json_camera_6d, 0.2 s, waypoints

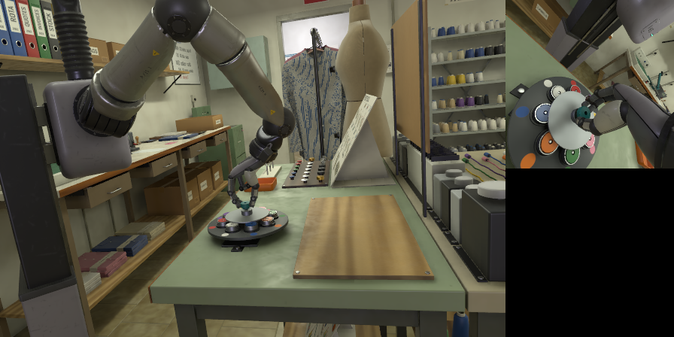R -16 79 842, 12 97 20, -90 2 42, 18, tips 13 25 104, 20 54 105, 5 56 105, -8 34 50. Base. Camera 304, -11 -97 -20
{"arm": {"position": [-0.016, 0.079, 0.842], "rotation": [-0.409, 0.228, -0.884, -0.905, 0.024, 0.425], "gripper": 0.018, "thumb": [0.013, 0.025, 0.104], "index": [0.020, 0.054, 0.105], "middle": [0.005, 0.056, 0.105], "ring": [-0.008, 0.034, 0.050]}, "base": [0.000, 0.000, 0.000]}

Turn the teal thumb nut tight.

{"arm": {"position": [-0.018, 0.079, 0.843], "rotation": [-0.981, 0.137, -0.136, -0.160, -0.183, 0.970], "gripper": 0.003, "thumb": [0.015, 0.036, 0.101], "index": [0.019, 0.049, 0.104], "middle": [0.005, 0.051, 0.103], "ring": [-0.008, 0.036, 0.048]}, "base": [0.001, 0.000, -0.001]}
